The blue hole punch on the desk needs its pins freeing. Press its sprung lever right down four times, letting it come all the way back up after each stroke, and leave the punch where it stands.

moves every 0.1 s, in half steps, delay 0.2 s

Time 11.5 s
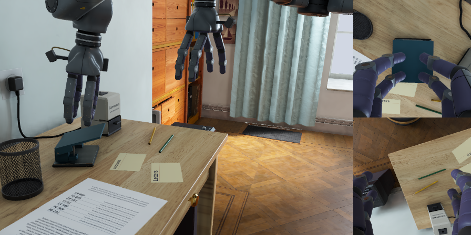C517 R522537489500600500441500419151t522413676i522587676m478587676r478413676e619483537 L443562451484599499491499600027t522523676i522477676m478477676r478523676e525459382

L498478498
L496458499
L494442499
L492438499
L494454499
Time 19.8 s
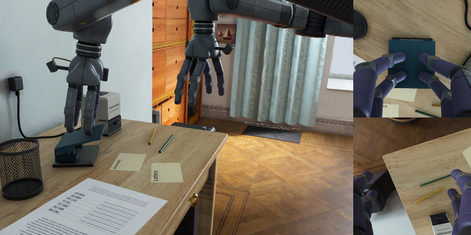C517 R522554489500600500441500419151t522413676i522587676m478587676r478413676e619500537 L442566452485599499491500600027t522523676i522477676m478476678r478525678e526473381

L500522500r500496498
L504542501
L508554503r500498499
L510554501
L506550497
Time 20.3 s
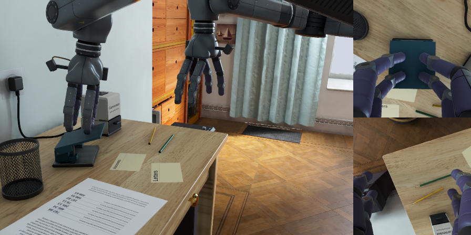C517 R522554489500600500441500419151t522413676i522587676m478587676r478413676e619500537 L442567451484599498491500600027t522523676i522477676m478477676r478524676e525474380

L504538497m500501501
hold
L500516498r500500502
L497494496
L493466497m500500502
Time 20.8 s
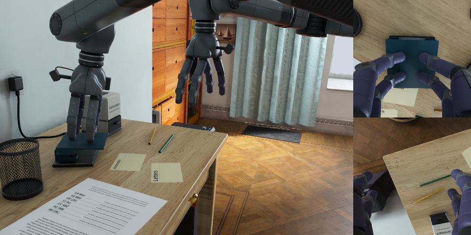C517 R523554488500600500441500419151t522413676i522587676m478587676r478413676e619500537 L443573452484599499491499600027t522523676i522477676m478477674r478523675e525476381

L492446497
L496458499m500499501
L498476500
L498502500m500500499
L500522500r500500499
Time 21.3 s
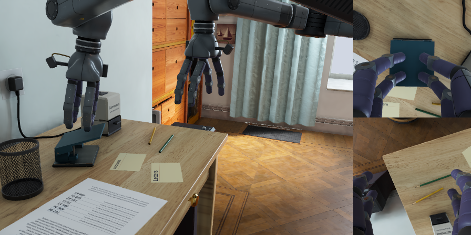C517 R522554489500600500441500419151t522413676i522587676m478587676r478413676e619500537 L442564451484599499491500600027t522523676i522477676m478477677r478523677e526473380

L504542499
L508554501
L510554501
L506550499m500499501r500501501
L504540499
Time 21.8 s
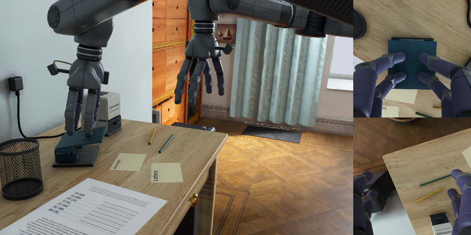C517 R523554489500600500441500419151t522413676i522587676m478587676r478413676e619500537 L443570451484599498491500600027t522523676i522477676m478478675r478522675e525475381

L502534498r500502502
L500516498m500499502
L498494498e501498494
L493466497m500498502r500503502e503490492
L492446497
